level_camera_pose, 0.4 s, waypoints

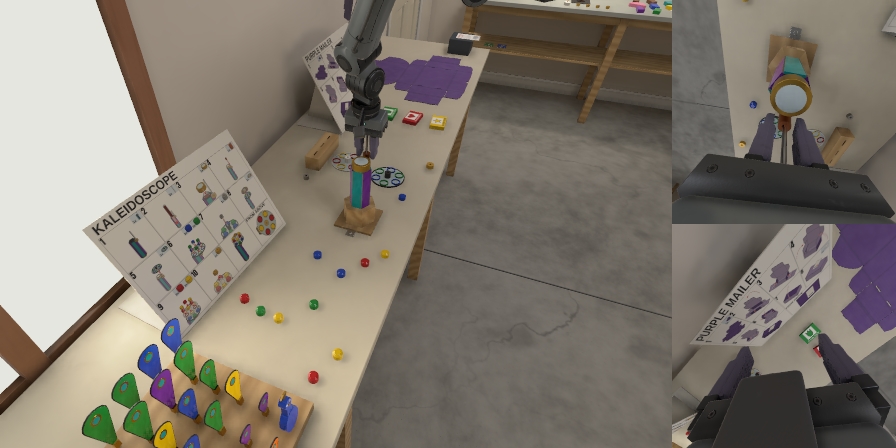R 80 407 1535, -11 98 15, 84 1 55, 94. L 77 574 919, 7 98 16, -92 0 39, 27. Base. Camera 778, 0 67 74, 100 1 0
R520602634489598515584501555094 L519644480507598516408500539027 B500500500

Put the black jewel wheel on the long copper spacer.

L521640483506599516406500535036
